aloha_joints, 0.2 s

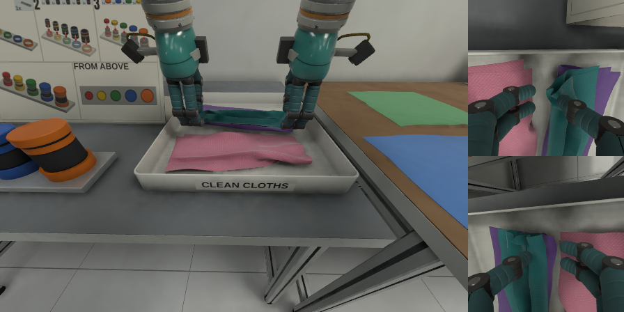R joints 85 51 -70 110 65 -85 -99, 496 -113 52, 26 -2 -97, -96 6 -26, 33, tips 0 -26 145, 12 25 146, -12 25 147. L joints 84 46 -67 106 -116 85 73, 503 79 51, 25 -2 -97, 97 -7 25, 25, tips 0 22 145, 12 -20 147, -12 -20 147. Torso joints 446. Base. Head 0 40. Camera 190 0 196, 77 0 -64, 0 -100 0
[1.475, 0.800, -1.177, 1.844, -2.016, 1.488, 1.277, 0.20, 0.000, 0.022, 0.145, 0.012, -0.020, 0.147, -0.012, -0.020, 0.147, 1.483, 0.889, -1.218, 1.913, 1.132, -1.480, -1.726, 0.26, 0.000, -0.026, 0.145, 0.012, 0.025, 0.146, -0.012, 0.025, 0.147, 0.446, 0.000, 0.000, 0.000, 0.001, 0.699]

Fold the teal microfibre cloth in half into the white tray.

[1.476, 0.802, -1.174, 1.852, -2.006, 1.495, 1.280, 0.20, 0.000, 0.022, 0.146, 0.012, -0.021, 0.147, -0.012, -0.021, 0.147, 1.483, 0.891, -1.214, 1.923, 1.146, -1.488, -1.720, 0.26, 0.000, -0.026, 0.146, 0.012, 0.024, 0.146, -0.012, 0.024, 0.146, 0.446, 0.000, 0.000, 0.000, 0.001, 0.699]
